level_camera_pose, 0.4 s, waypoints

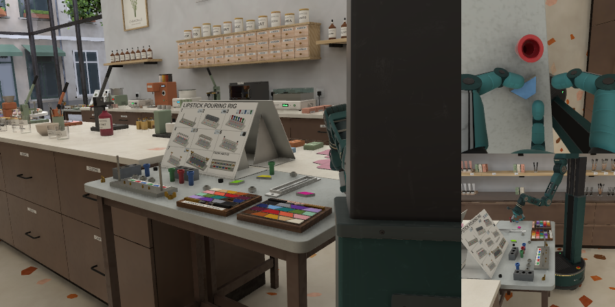R 361 341 1144, 42 90 -11, 20 -22 -96, 42, tips 0 -30 137, 25 15 137, -25 14 136. Base. Camera 362, -1 18 98, 100 5 0
R590585536542590489520478404042t500500500i500500500m500500500 B500500500

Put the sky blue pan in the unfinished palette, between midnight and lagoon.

R590587536542590488519478404042t500499500i501501500m500500499
